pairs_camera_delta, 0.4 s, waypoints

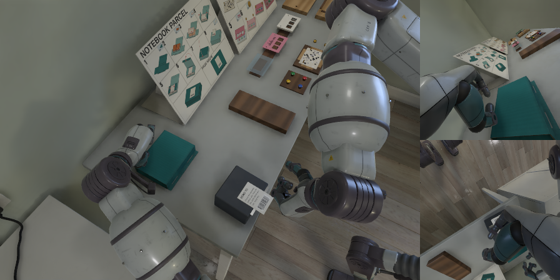R 197 92 746, -11 -49 86, -33 84 43, 16, tips 22 30 154, 23 80 155, 9 55 93. L -193 24 885, -2 18 98, -21 96 -18, 9, tips 24 -37 133, 27 -77 135, 9 -54 92. Base. Camera 836, 1 -55 -84

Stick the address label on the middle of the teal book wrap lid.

R: position x=+12 y=+57 z=-29 rotation rx=+8.9 ry=-2.5 rz=-14.6 grip=-6 thumb thumb_x=+0 thumb_y=+6 thumb_z=+0 index index_x=+0 index_y=-1 index_z=+1 middle middle_x=+0 middle_y=-1 middle_z=+0 | L: position x=-30 y=-23 z=+16 rotation rx=+3.5 ry=+1.1 rz=-7.7 grip=+1 thumb thumb_x=+0 thumb_y=-1 thumb_z=+0 index index_x=-1 index_y=-2 index_z=+0 middle middle_x=+0 middle_y=+0 middle_z=+0 | base forward=+0 left=+0 turn_left=+0.0
